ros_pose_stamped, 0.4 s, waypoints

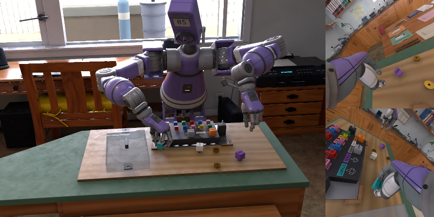R 597 -183 912, 0 -1 -100, 42 91 -1, 23, tips 15 28 124, 23 67 125, 6 66 125, -10 42 57. L 628 168 989, -1 0 -100, -97 -24 0, 9, tips 15 -30 124, 15 -64 125, 6 -44 74, -10 -41 66. Base. Camera 1840 -243 1633, -91 5 -41, 7 100 -2
right_pose: {position: {x: 0.5974, y: -0.1831, z: 0.9125}, orientation: {x: -0.215, y: -0.977, z: 0.003, w: 0.002}}
right_gripper: {position: 0.0232}
right_thumb: {thumb_x: 0.0152, thumb_y: 0.0282, thumb_z: 0.1241}
right_index: {index_x: 0.0233, index_y: 0.0670, index_z: 0.1251}
right_middle: {middle_x: 0.0059, middle_y: 0.0657, middle_z: 0.1251}
right_ring: {ring_x: -0.0102, ring_y: 0.0415, ring_z: 0.0570}
left_pose: {position: {x: 0.6275, y: 0.1683, z: 0.9892}, orientation: {x: 0.789, y: -0.615, z: -0.003, w: 0.000}}
left_gripper: {position: 0.0087}
left_thumb: {thumb_x: 0.0153, thumb_y: -0.0299, thumb_z: 0.1245}
left_index: {index_x: 0.0151, index_y: -0.0637, index_z: 0.1255}
left_middle: {middle_x: 0.0060, middle_y: -0.0436, middle_z: 0.0741}
left_ring: {ring_x: -0.0099, ring_y: -0.0407, ring_z: 0.0657}
base: {forward: 0.0000, left: 0.0000, turn_left: 0.000}

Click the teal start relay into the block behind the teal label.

right_pose: {position: {x: 0.5879, y: -0.1789, z: 0.9216}, orientation: {x: -0.358, y: -0.934, z: 0.004, w: 0.002}}
right_gripper: {position: 0.0087}
right_thumb: {thumb_x: 0.0163, thumb_y: 0.0441, thumb_z: 0.1195}
right_index: {index_x: 0.0227, index_y: 0.0597, index_z: 0.1233}
right_middle: {middle_x: 0.0063, middle_y: 0.0581, middle_z: 0.1220}
right_ring: {ring_x: -0.0102, ring_y: 0.0423, ring_z: 0.0559}
left_pose: {position: {x: 0.6396, y: 0.1805, z: 0.9827}, orientation: {x: 0.795, y: -0.607, z: -0.001, w: 0.001}}
left_gripper: {position: 0.0084}
left_thumb: {thumb_x: 0.0155, thumb_y: -0.0300, thumb_z: 0.1245}
left_index: {index_x: 0.0149, index_y: -0.0635, index_z: 0.1254}
left_middle: {middle_x: 0.0057, middle_y: -0.0438, middle_z: 0.0745}
left_ring: {ring_x: -0.0099, ring_y: -0.0407, ring_z: 0.0651}
